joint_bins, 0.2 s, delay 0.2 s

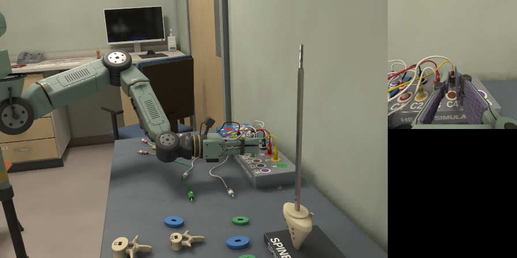R joints -32 106 121 111 3 -71 54, 909 -128 854, 100 -6 -6, -6 -100 2, 11. Torso joints 566. Base. Camera 608 -1082 1221, 13 94 -30, 99 -16 -6

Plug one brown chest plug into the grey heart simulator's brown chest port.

129 126 129 127 130 127 128 0 128 128 128 128
